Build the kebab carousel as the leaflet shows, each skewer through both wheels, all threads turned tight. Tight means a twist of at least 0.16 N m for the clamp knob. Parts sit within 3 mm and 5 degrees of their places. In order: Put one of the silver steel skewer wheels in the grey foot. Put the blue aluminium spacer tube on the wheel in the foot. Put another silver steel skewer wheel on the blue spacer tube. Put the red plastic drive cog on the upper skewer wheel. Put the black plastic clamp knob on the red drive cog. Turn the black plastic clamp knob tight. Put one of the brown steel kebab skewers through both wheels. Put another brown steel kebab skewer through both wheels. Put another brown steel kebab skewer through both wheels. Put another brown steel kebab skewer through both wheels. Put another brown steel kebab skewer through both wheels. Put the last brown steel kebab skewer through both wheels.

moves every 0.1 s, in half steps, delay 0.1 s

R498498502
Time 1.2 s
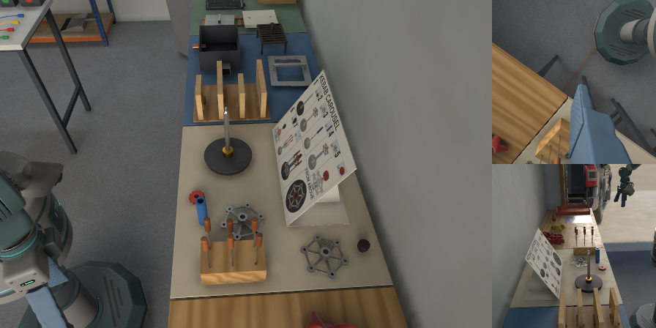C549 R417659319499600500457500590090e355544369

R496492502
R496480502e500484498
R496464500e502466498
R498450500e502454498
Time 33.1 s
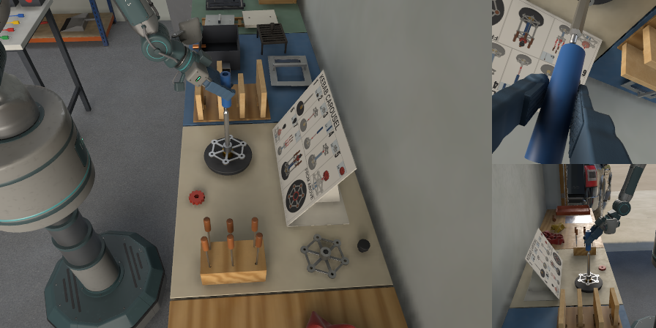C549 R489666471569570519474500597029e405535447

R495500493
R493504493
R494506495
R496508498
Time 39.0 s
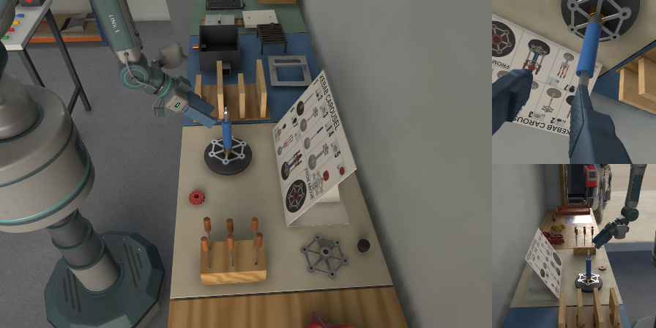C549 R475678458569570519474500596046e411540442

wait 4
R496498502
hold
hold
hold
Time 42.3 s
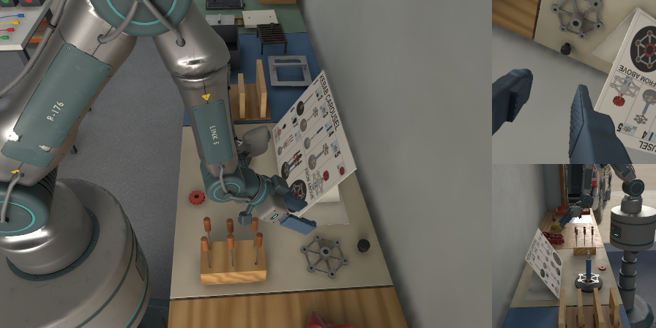C549 R534678373569570519473500596046e470540357

hold
hold
hold
hold
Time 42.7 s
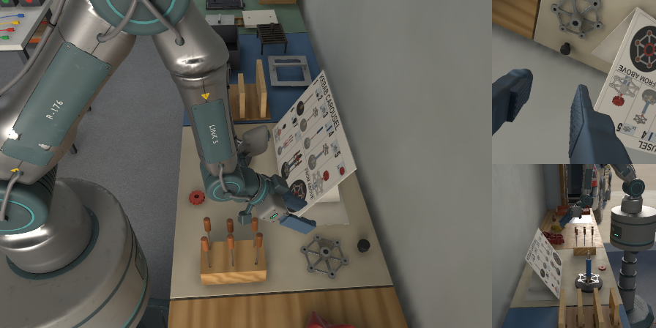C549 R534678373569570519473500596046e470540357

R492510497491494505500
R490526495483488513500
R503556494472478522500
R518578498465470527500
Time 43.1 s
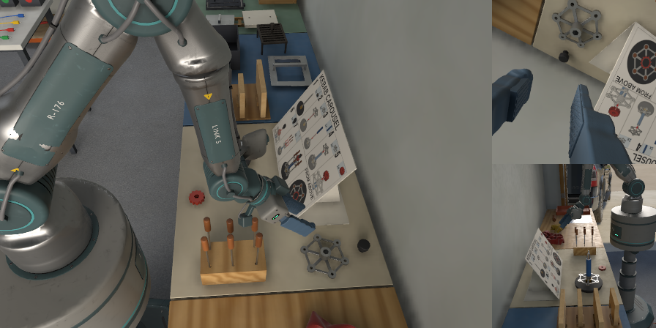C549 R534684372562577516465509593046e473542357

R534590501463464531500
R542588506465460533500
R547576510467456533500
R551562511471454534500
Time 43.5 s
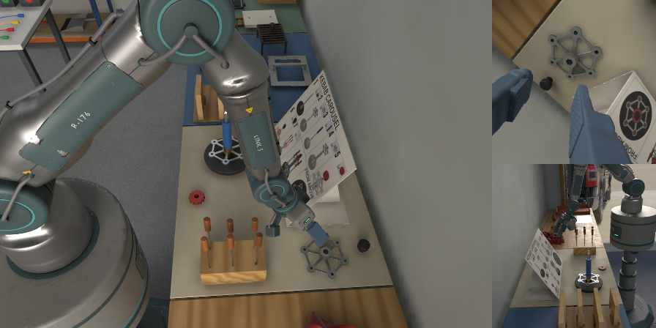C549 R543703373538592509437519575046e484554360

R551548513475452534500
R547540510477452534500
R533534509483452533500
R518532506487458531500
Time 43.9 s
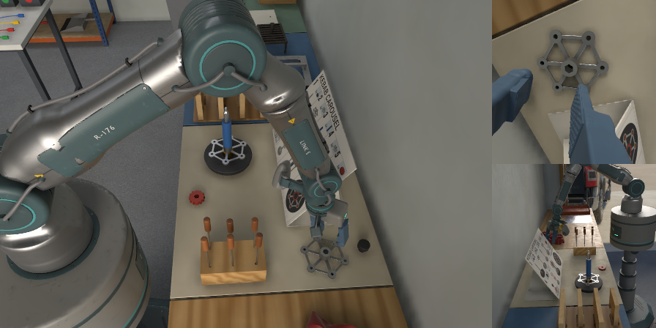C549 R553712375513599502412510545046e493569362

R498530502492470525500
R486528499494480518500
R486516499
hold
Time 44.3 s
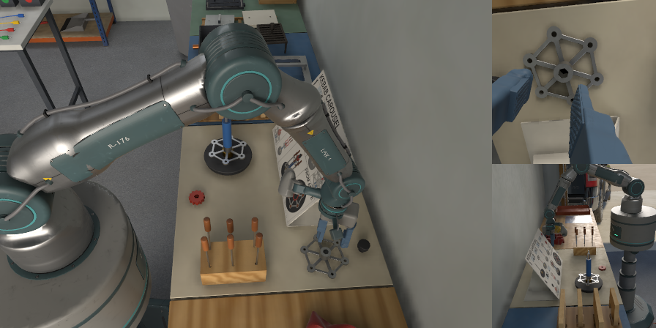C549 R552718375499600499405499530046e497577363

hold
R498498500500500500500
R498498500
hold
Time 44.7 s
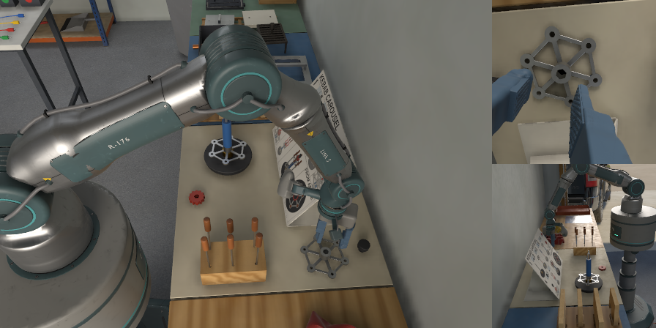C549 R552718375499600499405499530046e497577363

R498500500
R498512500
R498528498
R498548496500498498500
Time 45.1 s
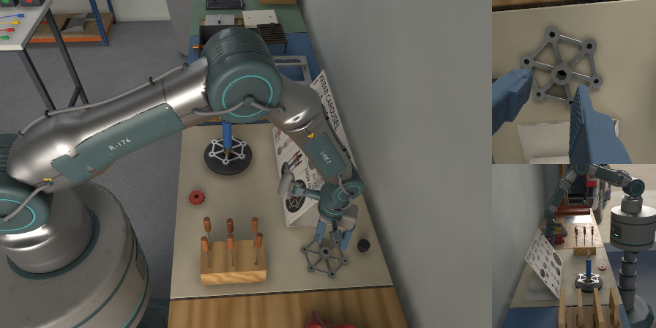C549 R552721375499600499405499530046e498580363

R499558494
R499554494
R500542496
R500530498
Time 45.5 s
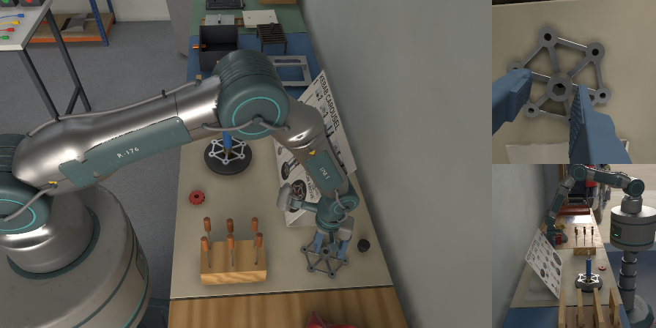C549 R553733374499600499404499529046e501589363

R500524500
R498514500
hold
hold
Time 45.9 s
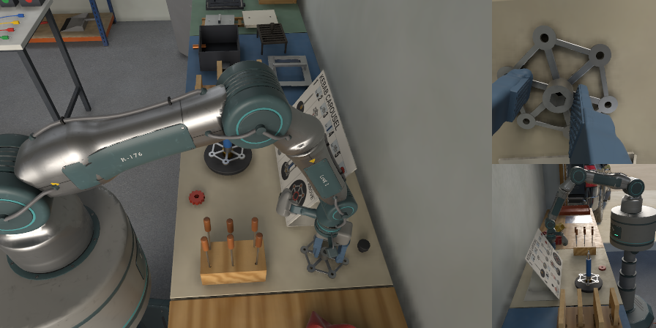C549 R553736374499600499404500529046e502592363

R498498500500500500460
R498498500500500500460
R498498500500500500460
R498498500500500500472
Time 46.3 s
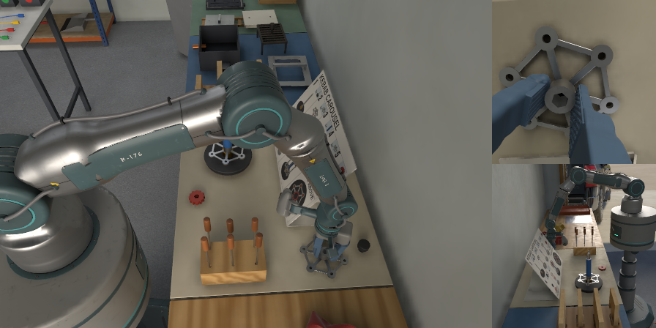C549 R553736374499600499404500529027e502592363

hold
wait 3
R498478502
R496452502
R492420503498502498500
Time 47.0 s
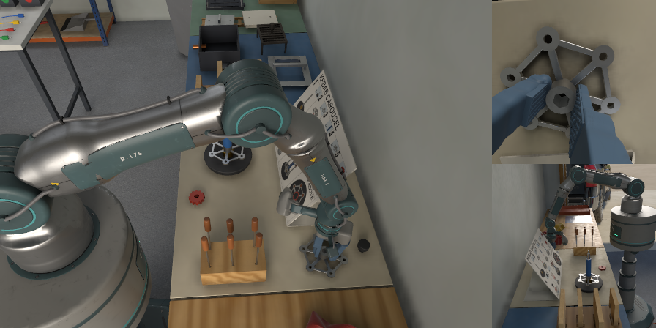C549 R553732374499600499404500529026e501588363

R479400506498504500500
R469390513500504500500
R458392518500506502500
R445398527500506502500
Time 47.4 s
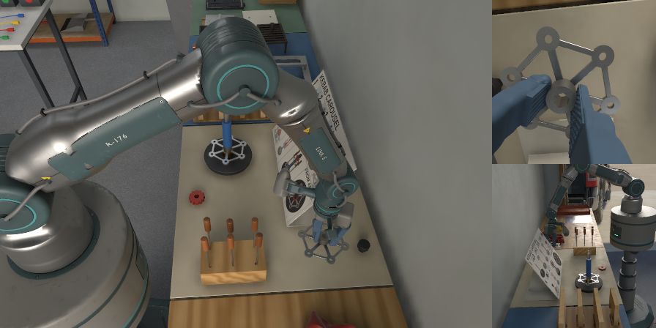C549 R547712376500600499405500533026e493569364

R436404536500506502500
R430416546500508500500
R425424555500508500500
R424434565500508502500
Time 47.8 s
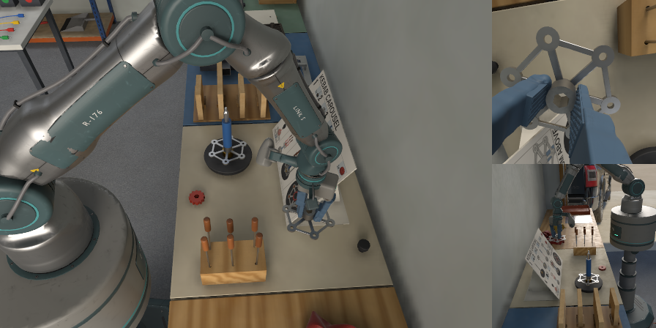C549 R534694385500600499407501538026e480552368

R425442572500508502500
R425450578500506502500
R426456582502506502500
R428462588502508502500
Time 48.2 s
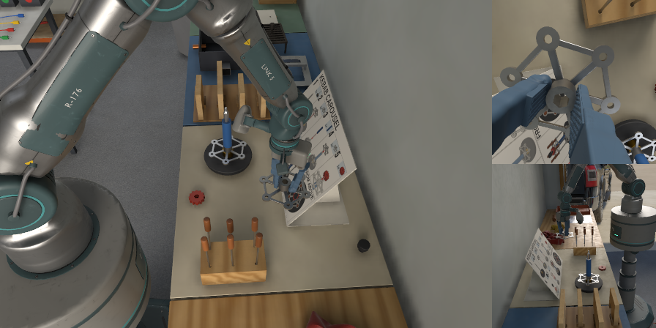C549 R519684400500600499409500542026e468543375

R430468590502508502500
R433470594500506500500
R435474597502506500500
R439478599502506500500
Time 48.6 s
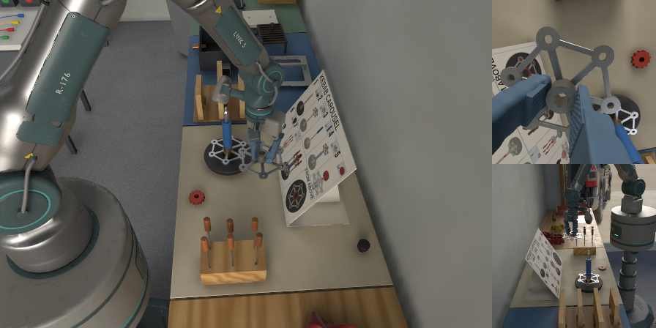C549 R505678420500600498412501547026e457539384

R441484599502506502500
R445486601502506502500
R445488601502506500500
R446490604502506500500
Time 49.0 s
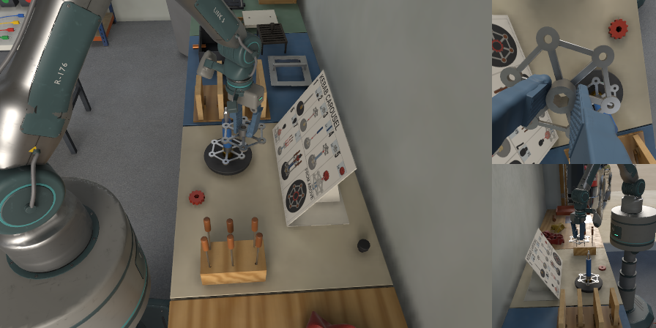C549 R494675441499600499414500551026e450541393

R449494602502506500500
R455500598502506500500
R460502591502506500500
R470504568
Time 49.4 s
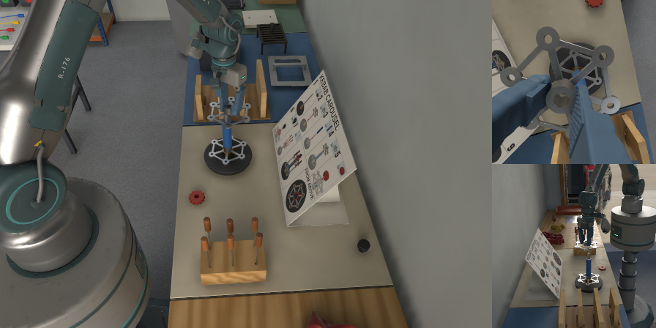C549 R484676462499600498416500555026e446546404

R480506544502504500500
R490504519
hold
hold
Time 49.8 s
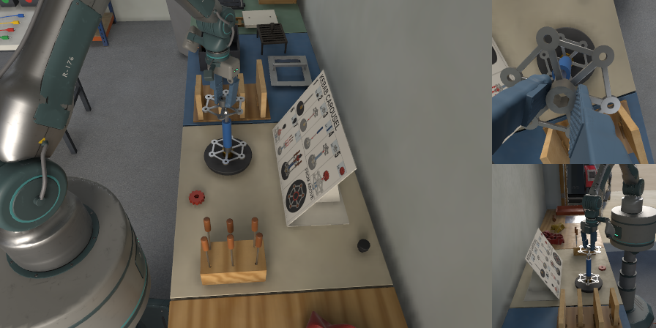C549 R482677468499600499417500556026e445549408

hold
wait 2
R500496496
R503496494
hold
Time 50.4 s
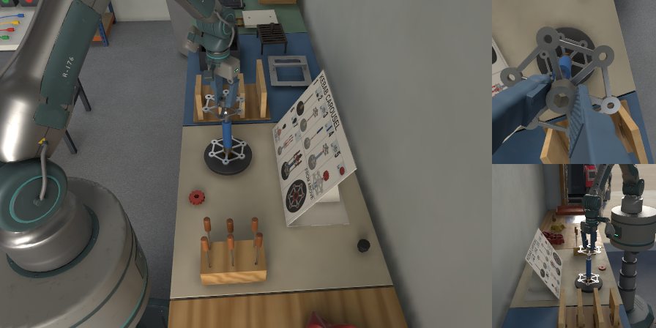C549 R482677468499600499417500556026e445549408

hold
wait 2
R501498494
R505500492
R505504492
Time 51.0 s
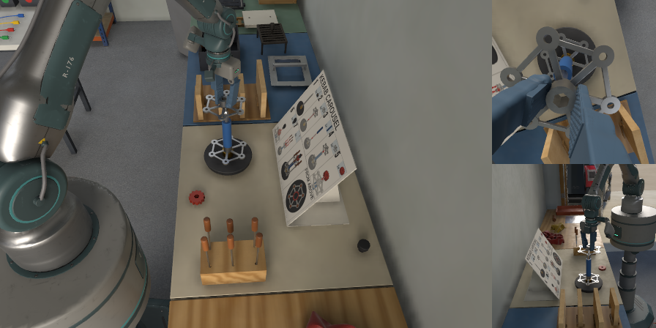C549 R482677468499600499417500556026e445549407

R502506496
R498508498
R498506498
R498506496
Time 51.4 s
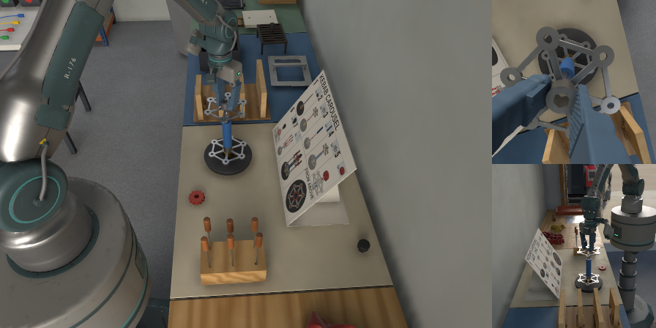C549 R483680467499600499417500556026e446550408

R498508496
R498508496
R498508498
R498508498
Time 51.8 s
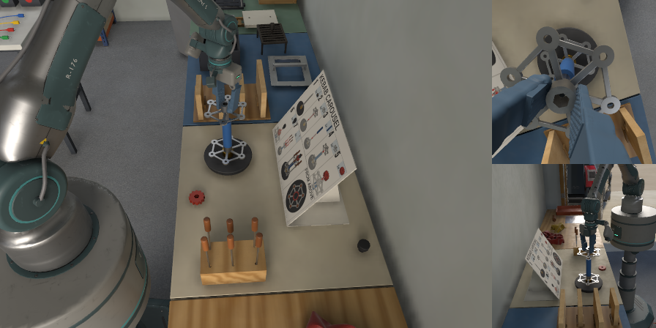C549 R483682467499600499417500556026e446551409

R500508498
R500506496
R498506496
R498504496
